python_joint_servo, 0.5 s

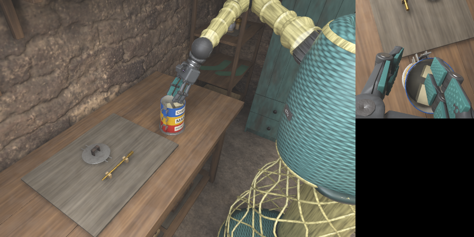R joints 121 72 48 139 68 52 43, 576 -251 231, 42 25 -87, 49 -87 -1, 47. Torso joints 751. Base. Camera 534 633 824, 2 -77 -63, -100 -6 4
arm.servo_j([2.118, 1.255, 0.842, 2.422, 1.179, 0.907, 0.759])
arm.gripper.move(0.047)
torso.move(0.751)
base.move(0.000, 0.000, 0.000)

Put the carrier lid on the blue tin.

arm.servo_j([2.063, 1.011, 0.907, 2.175, 1.398, 0.761, 0.509])
arm.gripper.move(0.065)
